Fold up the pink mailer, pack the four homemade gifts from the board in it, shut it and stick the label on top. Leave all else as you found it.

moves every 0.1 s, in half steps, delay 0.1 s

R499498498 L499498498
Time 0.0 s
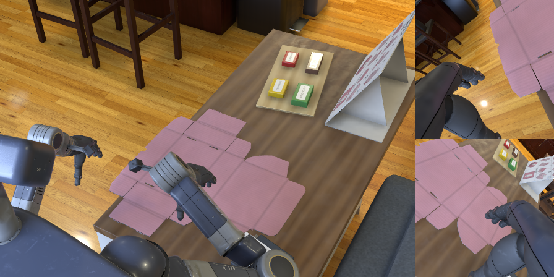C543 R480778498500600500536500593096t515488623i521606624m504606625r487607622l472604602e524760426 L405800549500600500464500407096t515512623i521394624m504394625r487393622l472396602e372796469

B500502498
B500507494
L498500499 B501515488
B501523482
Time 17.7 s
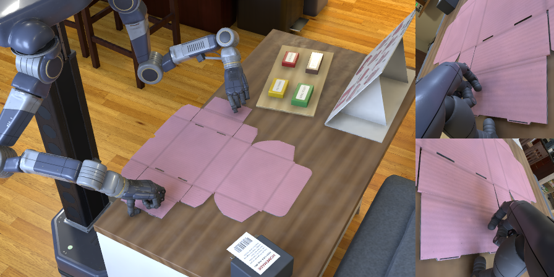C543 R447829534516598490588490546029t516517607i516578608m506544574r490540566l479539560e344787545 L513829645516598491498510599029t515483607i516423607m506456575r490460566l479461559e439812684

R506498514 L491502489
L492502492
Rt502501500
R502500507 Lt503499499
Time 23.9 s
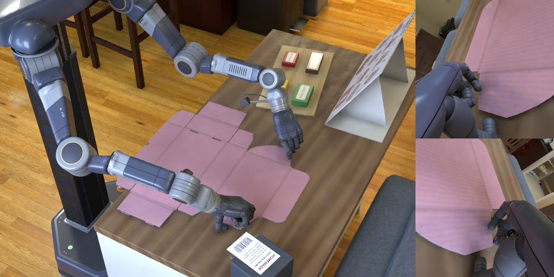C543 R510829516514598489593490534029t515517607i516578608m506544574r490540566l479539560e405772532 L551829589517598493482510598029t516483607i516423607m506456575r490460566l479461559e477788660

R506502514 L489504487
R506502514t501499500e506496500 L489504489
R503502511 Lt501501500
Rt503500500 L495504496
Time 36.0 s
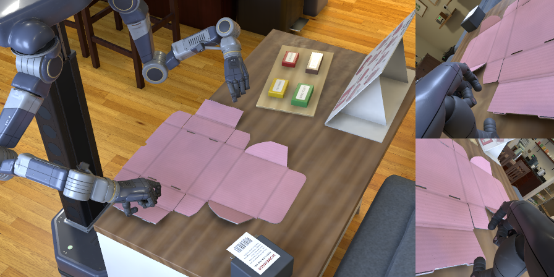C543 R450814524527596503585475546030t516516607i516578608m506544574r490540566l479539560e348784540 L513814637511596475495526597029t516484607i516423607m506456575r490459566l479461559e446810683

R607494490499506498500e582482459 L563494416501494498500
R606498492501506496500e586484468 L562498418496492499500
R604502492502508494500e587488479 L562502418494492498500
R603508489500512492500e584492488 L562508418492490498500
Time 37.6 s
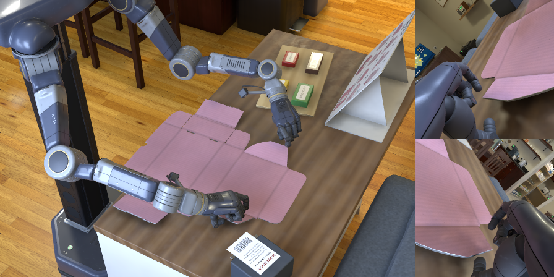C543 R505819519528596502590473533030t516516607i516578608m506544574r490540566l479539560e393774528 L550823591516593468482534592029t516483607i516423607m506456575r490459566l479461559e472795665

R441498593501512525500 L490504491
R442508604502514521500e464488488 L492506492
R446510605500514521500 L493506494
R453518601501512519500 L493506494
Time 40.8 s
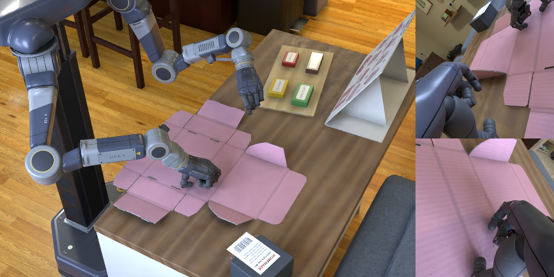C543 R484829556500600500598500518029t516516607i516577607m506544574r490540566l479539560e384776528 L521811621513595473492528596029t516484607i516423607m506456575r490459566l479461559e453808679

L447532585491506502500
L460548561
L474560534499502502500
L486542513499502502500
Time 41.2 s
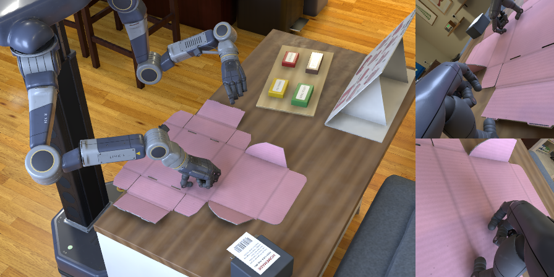C543 R484829556501600500598499518029t516516607i516577607m506544574r490540566l479539560e384776528 L509818639513593466496535594029t516484607i516423607m506456575r490459566l479461559e437812683

L497516503
hold
hold
hold
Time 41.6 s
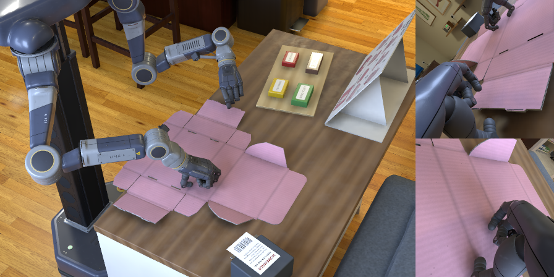C543 R484829556501600500598499518029t516516607i516577607m506544574r490540566l479539560e384776528 L507824640512593466496535594029t516484607i516423607m506456575r490459566l479461559e434812683

Ri500502502
L503502497
hold
L503502497
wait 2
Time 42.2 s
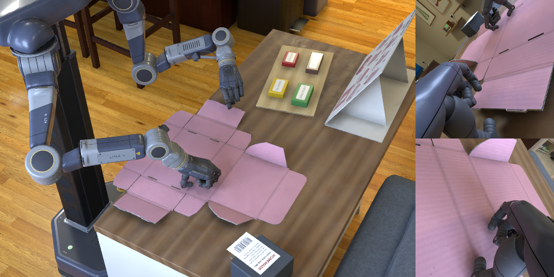C543 R484829556501600500598499518029t516517607i516577607m506544574r490540566l479539560e384776528 L508824640512593466496535594029t516484607i516423607m506456575r490459566l479461559e434812683

L501510490
L498516479500502500500
L492504475
L490484476
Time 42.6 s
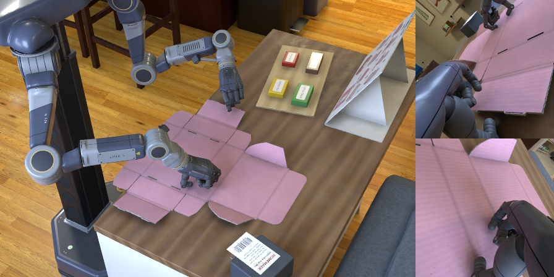C543 R484829556501600500598499518029t516517607i516577607m506544574r490540566l479539560e384776528 L507826637511593466497535594029t516484607i516423607m506456575r490459566l479461559e433812683

L488468478
Rt502498501 L486458475502500501500
L484460469507500498500
L482466462513500497500
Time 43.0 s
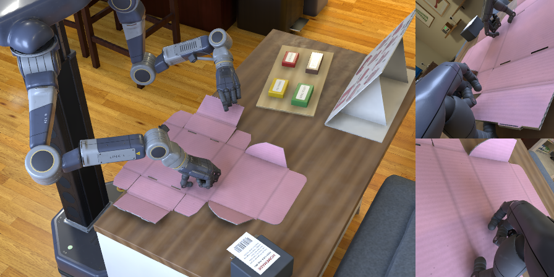C543 R484829556501600500598499518029t516517607i516577607m506544574r490540566l479539560e384776528 L505819633512593466497534594029t516484607i516423607m506456575r490459566l479461559e434812683

L479476457519498497500
Ri499503502 L473488449526498497500
L467500441524498496500
L464510436519500497500
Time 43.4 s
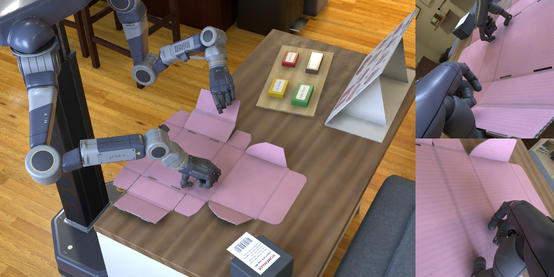C543 R484829556501600499598500518029t516516607i516577607m506544574r490540566l479539560e384776528 L499814622515597483497518598030t515484607i516423607m506456575r490459566l479461559e437812682

L463524433513500499500
L463534432504500501500t506494498l500501500
L471534446t509489495
L484526462t512486494
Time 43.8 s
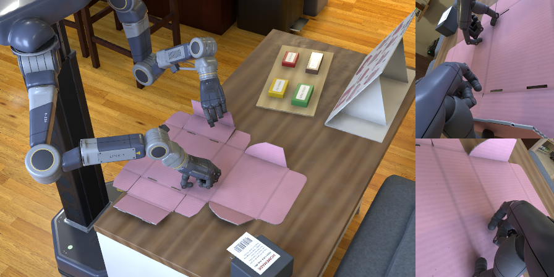C543 R484829556501600499598500518029t513516607i516577607m506544574r490540566l479539560e384776528 L493818613517598492497508600039t508494611i516423607m506456575r490458567l479461559e437812681

L490518476t512484492
Rt506498501 L501506498t505494495
L514484525t502498497r500501500
Rt507498501 L528468547t500501499
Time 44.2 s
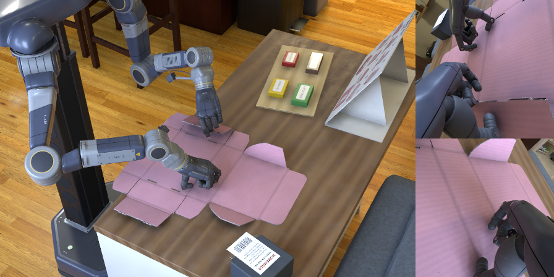C543 R484829555501600500598499518029t513517607i516578607m506544574r490540566l479539560e384776528 L490821608516598491497509600023t520477604i516423607m506456575r490459566l479461559e436812681

L537474560t499504501
Rt507497501 L540488563t497506502
L540490559499498502500t496506502
L535480551500496506500t497505502m500501500
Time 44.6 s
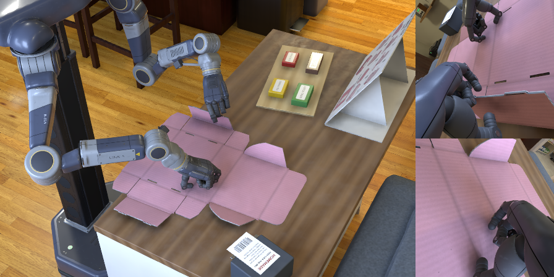C543 R484829555501600499598499519029t513517607i516578607m506544574r490540566l479539560e384776528 L498814621516598490497511599025t519480605i516423607m506456574r490460566l479461559e439812681

R496530505501500502500t508497501 L527442528501494513500t498503501
L518408509500490515500
L510432501500492508500
hold
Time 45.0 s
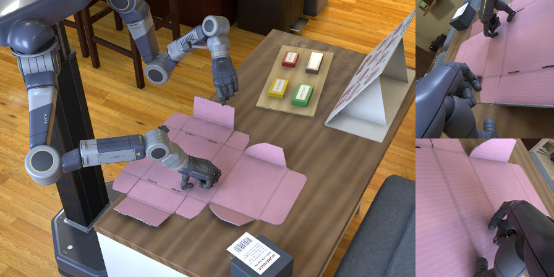C543 R484829555501600499598499519029t513517607i516578607m506544574r490540566l479539560e384776528 L503800627509599490490511599028t516483607i516423607m506457574r490460566l479461559e453808678

Rt508497501 L501500498499500502500
L500502500
Rt509497501
hold
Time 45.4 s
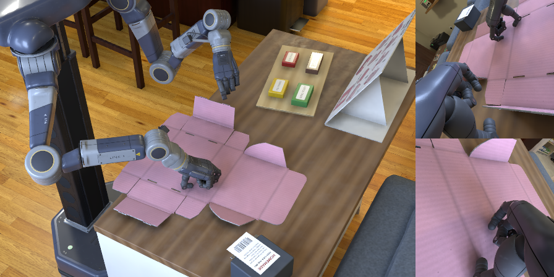C543 R484829555501600499598499519029t513517607i516577607m506544574r490540566l479539560e384776528 L503800627508599490490511599028t516483607i516423607m506457574r490460566l479461559e453808678

hold
L502502501
hold
Rt509497501
hold
Rt510497501
hold
Lt500501501i500499502m500500501
Lt501505508i500493510m499499512r500501505l500500501
Lt502513515i501483516m498488532r499498525l501502514
Lt498522515i503478514m498460547r497473549l499490538
Lt499522508i504484507m498441537r496445549l494458546
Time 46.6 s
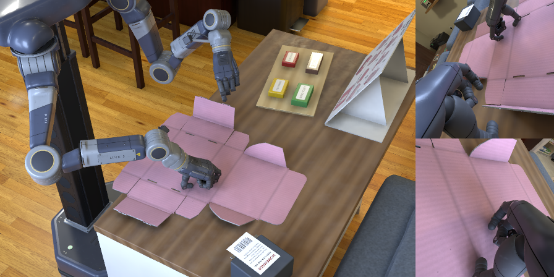C543 R484829555501600499598499519029t514517607i516577607m506544574r490540566l479539560e384776528 L503800627508599490490511599039t517489615i516413618m506456589r490462575l479463563e453808678

Ri499502503 Li504493501m500457518r498437527l491438528
Lt500506499i503496499m500476501r500463506l494447505
Lt499503499m500489499r501484498l499475495
R494530507 Lr500493499l501492497
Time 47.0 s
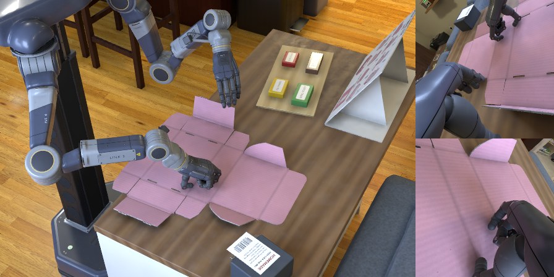C543 R484829555501600499598499519029t514516607i516577608m506544574r490540566l479539560e384776528 L503800627508599490490511599095t516510623i520399626m504401626r487400623l472406607e453808678

R494524507 L496500491500494500500m500496500l500496498
R491502504502500501500i499503502 L479496450501472504500i500497499
R485480494501498498500t508498501 L459494410502452509500r500499500
R469462469501490490500t499500501i500501501 L450494395504444509500l500499499
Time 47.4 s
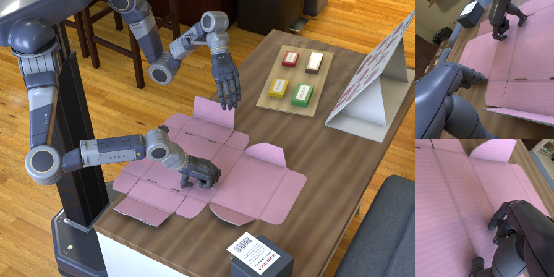C543 R484829555500600500598500520031t521515607i516578609m506544574r490540566l479539560e384776528 L501800622507599491480510597096t515512623i521397625m504394625r487393622l472397603e451808677

R452456443499482483500t494506500i501494498m500500498r500500498l500500498 L450500397502444507500
R439462429498478479500t494510498i502490496m500500497r500500497l501500497e411488498 L457516401501446504500
R434468425500476479500t497513497i502488495m500500497r500500497e410498510 L468538406501450504500
R429474426502478480500t498497499i499503500m500500502r500500502l500500501e418514525 L479558411501454504500
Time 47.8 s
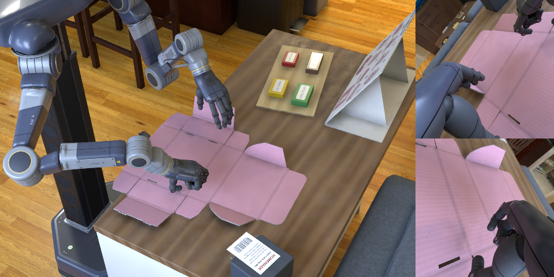C543 R475821544512599500594489531025t518519608i516574608m506544573r490540565l479539558e368773526 L492801599503600496441505581096t515512623i521395625m504394625r487393622l473399604e450808669

R428480430502480480500r500500502l500500502e428522534 L485572419501458502500
R420488436503484482500i499508502e437524539 L490576433502466501500
R415496441504488485500e445524541 L494570448500472500500
R417504448504492487500e456522538 L495558465499480502500
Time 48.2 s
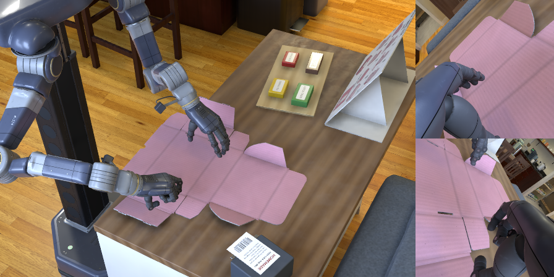C543 R457816527528596505585473545029t516517607i516577608m506544575r490540566l479539559e348779536 L488817579502600499417502556096t515512623i521395625m504394625r487393622l473399604e448806660

R426516461503494488500e468520533 L497548481499490502500
R448538479502496494500 L500540494
R469550498 L499532502
R488534505 L498528506
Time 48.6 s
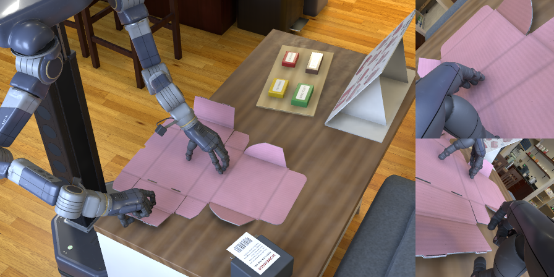C543 R444820519535593507581466547029t516516607i516577608m506544575r490540566l479539559e342783542 L488825575502600498414503550096t515513622i521395625m504394625r487393622l473399604e447806660

L498528506503500503500t501499501
Lm501499501
Lt501498501
Lm501497502
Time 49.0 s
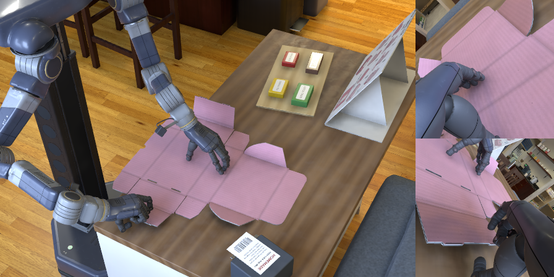C543 R442824520535594508581466547029t516516607i516577608m506544575r490540566l479539559e342785544 L488825574503600498413504550096t514514622i521395625m503395624r487393622l473399604e447806660

Lt502497501
R502500499 Lt502497501
R504502499 Lt502497501m501497501
Lm502497501
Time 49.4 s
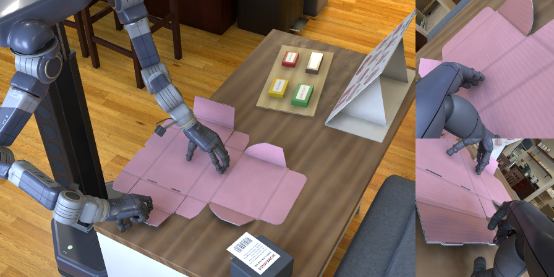C543 R442824519535594507581466547029t516516607i516577608m506544575r490540566l479539559e343785543 L488825575503600497413504550096t514513622i521395625m503395626r487393622l473399604e447806660

R504500501 Lt502496501m502496500
Lt503496501
hold
Lm502496500
Lt503495501
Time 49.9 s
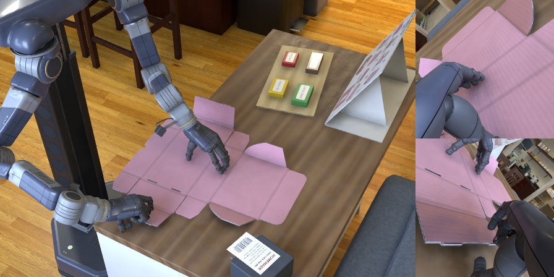C543 R443824519535594507581466547029t516516607i516577608m506544575r490540566l479539559e343785543 L488825575503600498413504550096t514513622i521395625m504394625r487393622l473398604e447806660

R506502508 Lm502496500
R511504520 Lt503495501
R513498527 Lm502496501
R514484525
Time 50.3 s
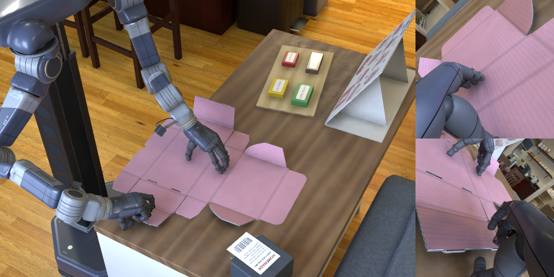C543 R444825522535594508581466547029t516516607i516577608m506544575r490540566l479539559e343785544 L487825575503600498413503550096t515512622i521395625m504393625r487393622l473398604e447806660

R514470523e493488494 L501528504
R516462525e493482490 Lt503496501
R522464533497500503500
R526468541493500509500
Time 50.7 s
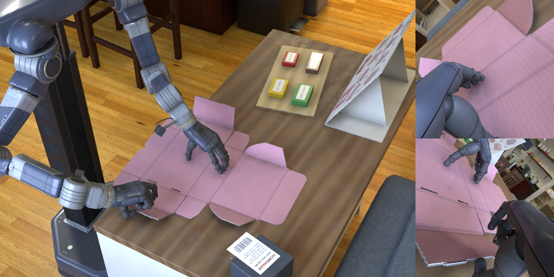C543 R447817528534594506582468547030t515516607i516577608m506544575r490540566l479539559e341782542 L487825575503600498413504550096t514513622i521395625m504393626r487393622l472398604e447806660

R530478548489500516500t502501500
R532490550484502520500 Lt504496501m501497500
R534498555484502518500e526462458
R537506562486502515500e535472462
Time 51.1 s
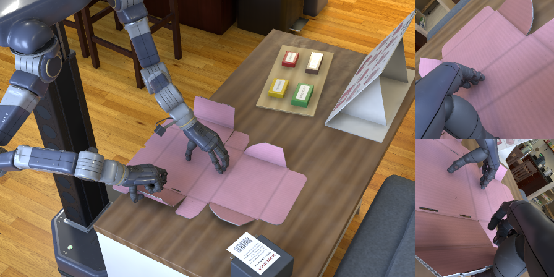C543 R452814538521598495585484549030t515516607i516577608m506544575r490540566l479539559e345775534 L487825575503600498413504550096t515513622i521395625m504393626r487393622l472398603e447806660

R538518565491500510500e540492476
R539530567499500504500t504505498e540512490
R534532557t506509496e529520500 Lt509497501m502501500
R526524542t509512494 Lt512498501
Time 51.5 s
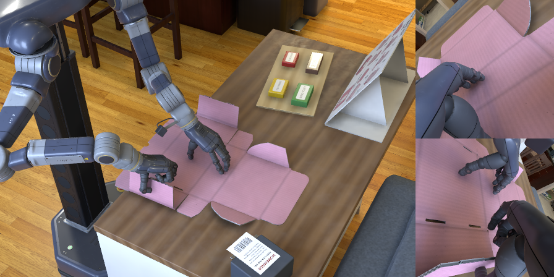C543 R457818547515598489586493551038t509507611i516577608m506544575r490541567l479539560e352773530 L488825575502600499414503550096t508511622i521395625m503388625r487393622l472398603e447806660

R517514530t510514493 Lt515498501m503505501
R513512520t512516491r500498499 Lt517499501m502507501
R505498505t513517490 Lt518499501m502508502
R494480484r500497498 Lt519498501m502509502
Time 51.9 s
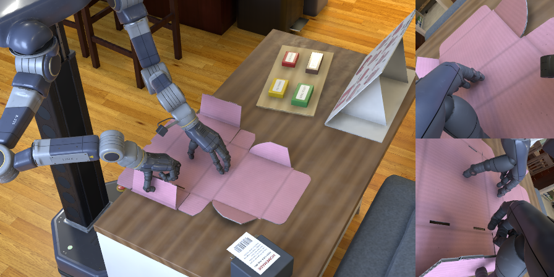C543 R458819549514598488585494552034t511511610i516577608m506544575r490542566l479539559e354774530 L488825575502600499414502551096t510511622i521395624m504388624r487393622l472397603e447806659

R485472463t511513489 Lt518497501m502510502
R478480452t508510489r499497500l500500501 Lt516497501m502511502
R472496442 Lm501512503
R472508436r500498501 Lm501512503
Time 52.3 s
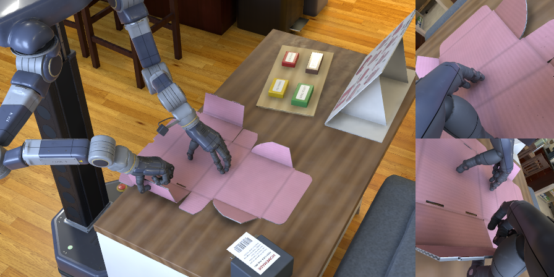C543 R454815541517598489585491551022t522523604i516577608m506544575r490540564l479539558e348773531 L489825575502600499414502551096t516513622i521395624m505389624r487393622l472397603e447806660

R502504432t499499497e511490491 Lt511496501m500513503
R550492433t498497498r500499501e558480464 Lt508495501
R586486437t497495499e591480455 Lm499512502
R602490447t498493501r500500501e602482462 Lt500496501m500512502
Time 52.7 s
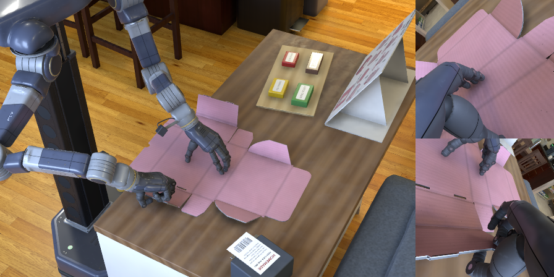C543 R461815525517598491586490550019t522526601i516577608m506544575r490538566l479539560e357770527 L488825574502600498414503550096t524513622i521395624m504392625r487393622l472397603e447806659

R606494463505504497500t495491504r500501500e598490476 Lt499495501
R606496478511510491500t495491504r500502500e590504492 Lt498495501m500512502
R606502484513514485500e584516505 Lt497495501m500512502
R606510484514514481500t498497501e582520512 Lt496495501m500513503
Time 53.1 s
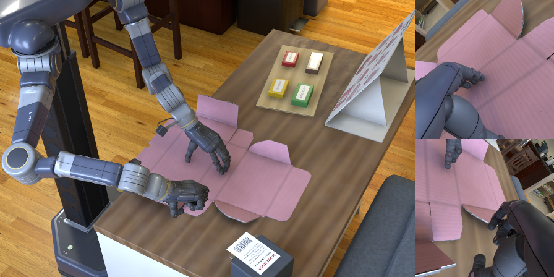C543 R482814519520598496588483545028t518518606i516577608m506544575r490540566l479539560e373769524 L488825574502600498414503550096t523514622i521395624m504392625r487393622l472397603e447806659

R603518479512512478500e586522520 Lt495495501
R599530472510510480500e591522530 Lt495495501
R571528476504506485500 Lt493495501m501514502
R529516492 Lt492494501
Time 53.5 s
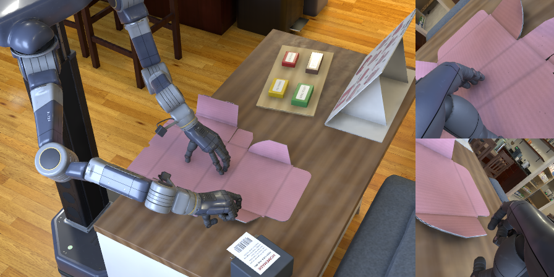C543 R506819513534594504587467536029t516516607i516577608m506544575r490540566l479539560e396774529 L488825574503600497413504550096t521514622i521395624m503393625r487393622l472397603e447805660

R504504499 Lt491494501
Lt490494501
Lt490494500
Lt490494500
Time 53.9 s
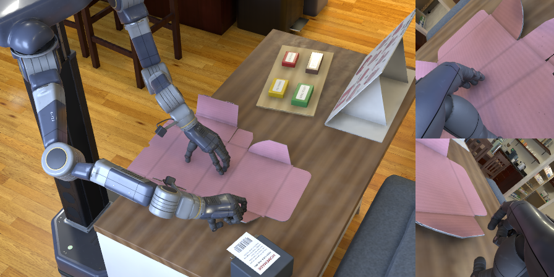C543 R507820513536593503587466535029t516516607i516577608m506544575r490540566l479539560e397774530 L488825574503600497413504549096t518513622i521395624m503393625r487393622l472397603e447805659

Lt490493501
R501500504 Lt490493501m502513502
Lt490493501
Lt490493501
R499500502
hold
Lt489493500
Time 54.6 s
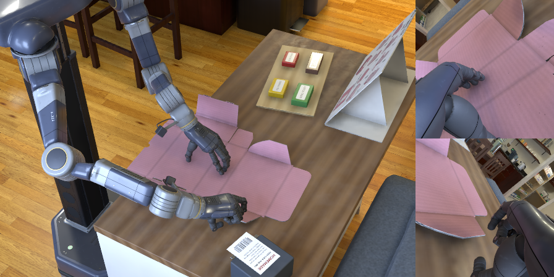C543 R507820513536593503587466535029t516516607i516577608m506544575r490540566l479539560e397774530 L488825574502600497413503549096t516513622i521395624m504394625r487393622l472397603e447805659

hold
R501500502
R510508507
R517516513
R520518516500498500500
R521518514
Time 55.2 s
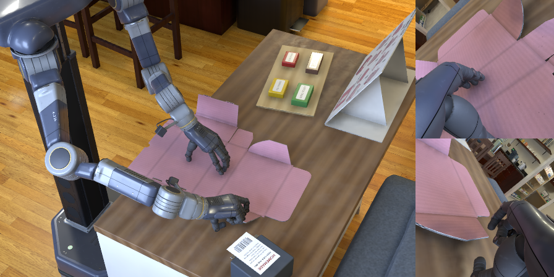C543 R509822515535593503587466536029t516516607i516577608m506544575r490540566l479539560e399775531 L488825574502600497413503549096t515512622i521395624m504394625r487393622l472397603e447805659

R520518516
R520518516 Lt491494501m501511502
R517510519500500500500
R515498527499498502500
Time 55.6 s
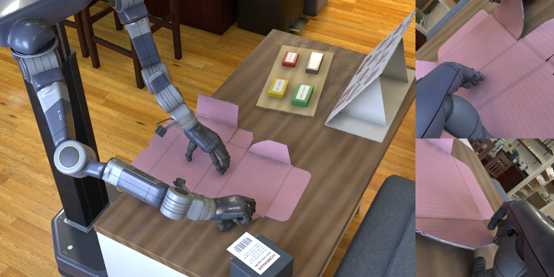C543 R514826519536593504587466536029t516516607i516577608m506544575r490540566l479539560e404776534 L488825574503600497413504549096t514512622i521395624m504395625r487393622l472397603e447805659

R518474534496498507500
R524450542494500513500e514456481 Lt492494500
R529452554492502521500 Lm501509502
R536468564491504525500 Lt493494500
